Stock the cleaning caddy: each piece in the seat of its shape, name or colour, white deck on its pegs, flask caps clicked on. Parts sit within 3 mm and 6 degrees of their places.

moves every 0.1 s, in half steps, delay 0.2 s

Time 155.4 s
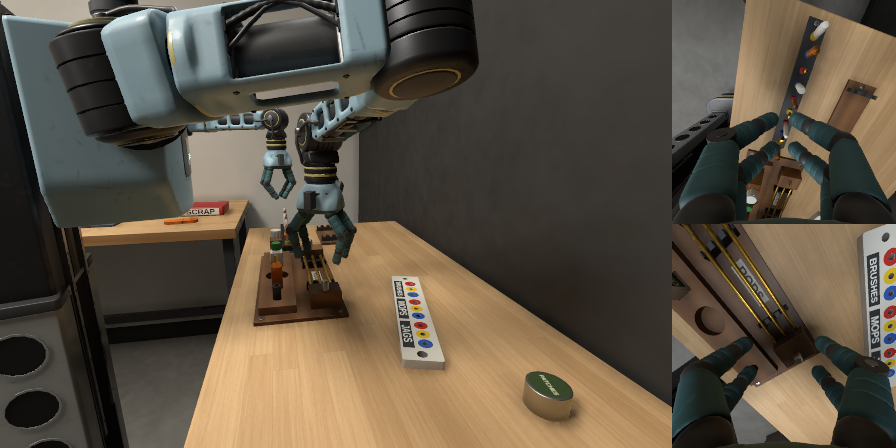C514 R499555393500600501591501459064t518460631i519540631m481540631r481460631e518481320 L457542500500600500590500543010t519513631i519487630m481487631r481513631e381488504

R614514379500508498500
R614514379500508498500
R614514379498508498500e452512415
R614514381498508498500
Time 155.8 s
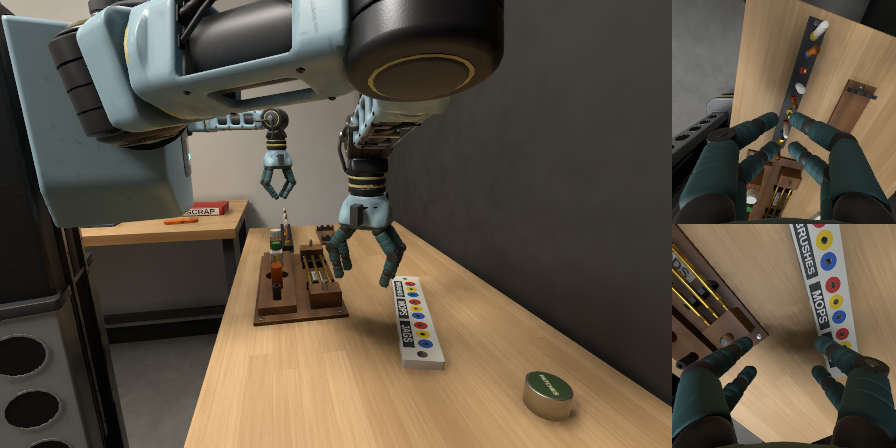C514 R518557373500600501590501455064t518460631i519540631m481540631r481460631e511484298 L457542499500600500590500543010t519513631i519487630m481487631r481513631e381488504

R614514381498508498500
R614514381498508498500
R614514379498508498500
R612514382
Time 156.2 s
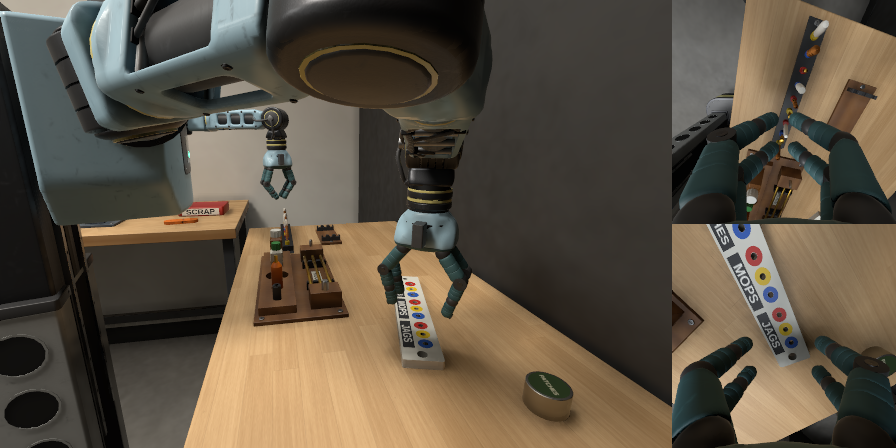C514 R540560351500600501587501451064t518460631i519540631m481540631r481460631e503486287 L457542499500600500590500543010t519513631i519487630m481487631r481513631e381487504

R607516387500506498500
R599518396500506498500
R575520421
R551522446
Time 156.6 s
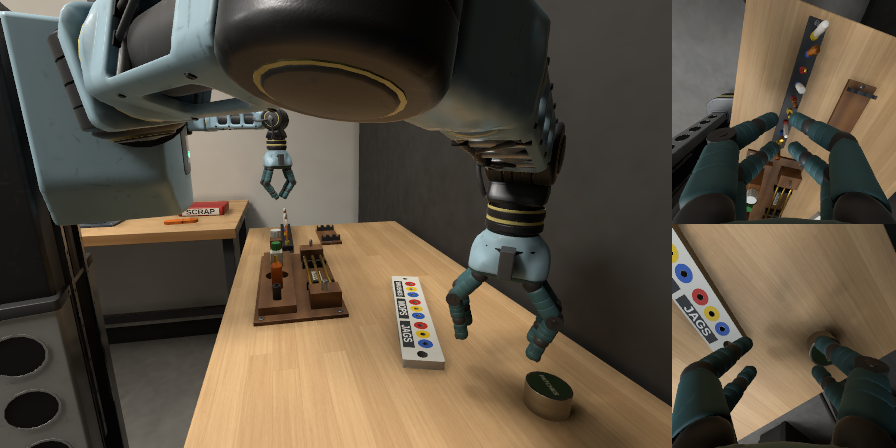C514 R558563333499600501585501448064t518460631i519540631m481540631r481460631e501488285 L457542499500600500590500543010t519513631i519487630m481487631r481513631e381487504

R525518473497502496500
R510510488
R501502496
hold
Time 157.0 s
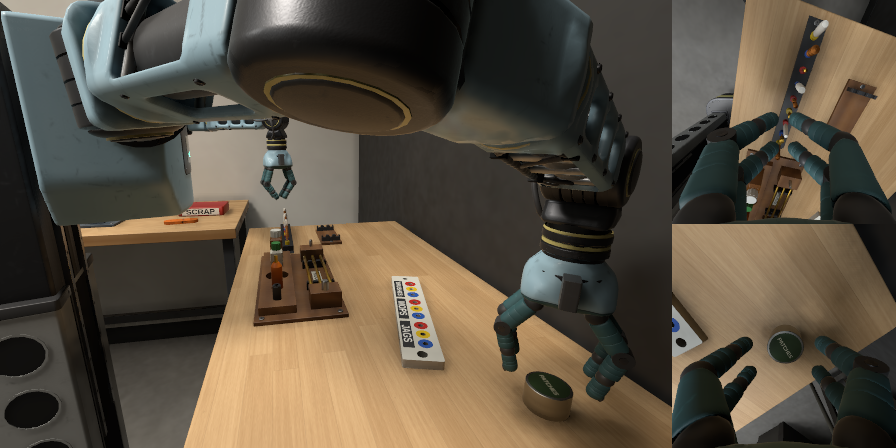C514 R562565328500600500585500447064t518460631i519540631m481540631r481460631e502489286 L457542499500600500590500543010t519513631i519487630m481487631r481513631e381487504

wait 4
R498498502
hold
hold
hold
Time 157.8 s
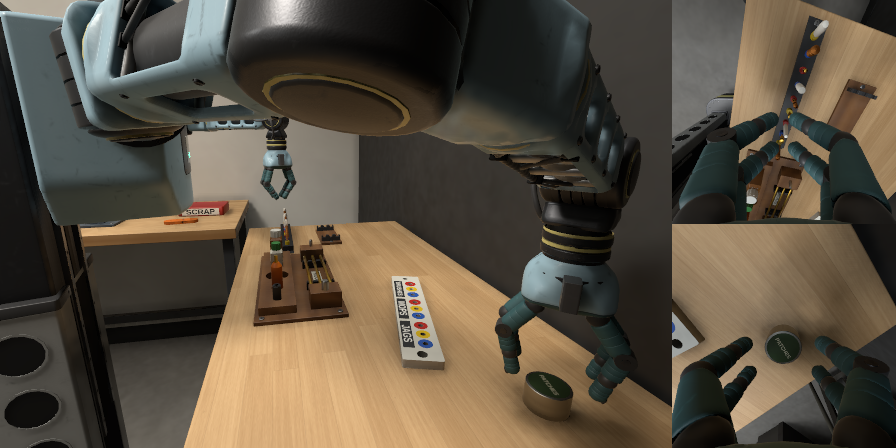C514 R563565328501600500585500447064t518460631i519540631m481540631r481460631e502489286 L457542499500600500590500543010t519513631i519487630m481487631r481513631e381487504

R498510502t500505500i500495500m500495500r500505500
R498522502500500502500
R498532502t500505500i500495500m500495500r500505500
R498532500t500505500i500495500m500495500r500505500e510500510 Le502502500
R498524498t500505500i500495500m500495500r500505500
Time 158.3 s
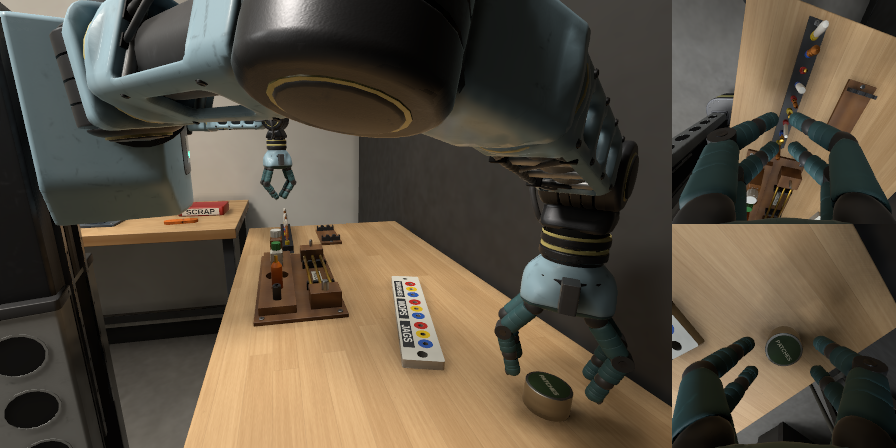C514 R563568329500600500585500447057t518464631i519537631m481536631r481464631e503489287 L457542499500600500590500543010t519513631i519487630m481487631r481513631e381487504

R498514498t500505500i500495500m500495500r500505500
R498506498t500505500i500495500m500495500r500505500
Rt500505500i500495500m500495500r500505500
Rt500505500i500495500m500495500r500505500
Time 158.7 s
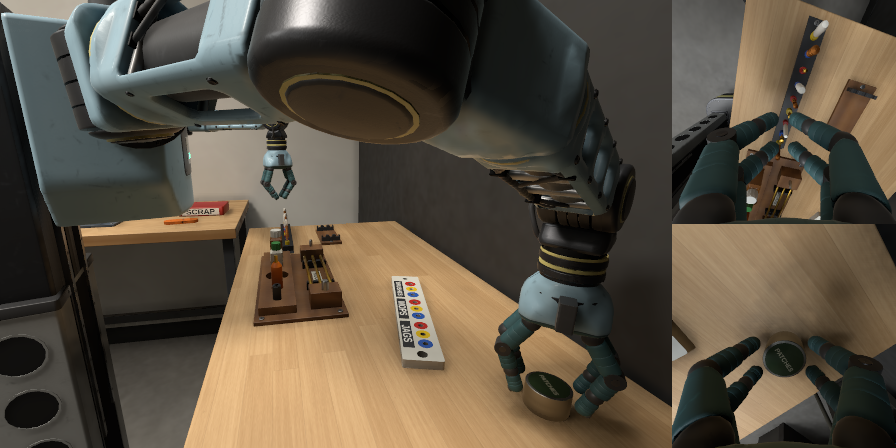C514 R562572329499600500585500447045t518470631i519531631m481531631r481469631e504489288 L457542499500600500590500543010t519513631i519487630m481487631r481513631e381487504

Rt500505500i500495500m500495500r500505500
Rt500505500i500495500m500495500r500505500
Rt500505500i500495500m500495500r500505500
Rt500502500i500495500m500499500r500505500
